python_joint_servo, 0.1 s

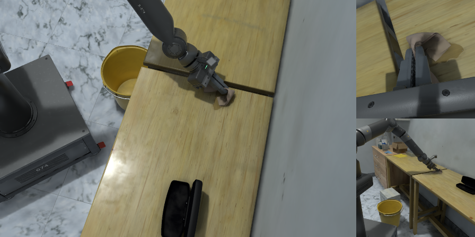R joints 12 68 -33 85 6 -11 -145, 687 -493 708, 44 -64 -63, -82 -58 1, 3. Camera 271 -885 1700, 22 34 -91, 86 -50 2
arm.servo_j([0.203, 1.187, -0.573, 1.475, 0.099, -0.196, -2.524])
arm.gripper.move(0.003)

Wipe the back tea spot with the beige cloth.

arm.servo_j([0.249, 1.181, -0.542, 1.467, 0.100, -0.214, -2.560])
arm.gripper.move(0.000)
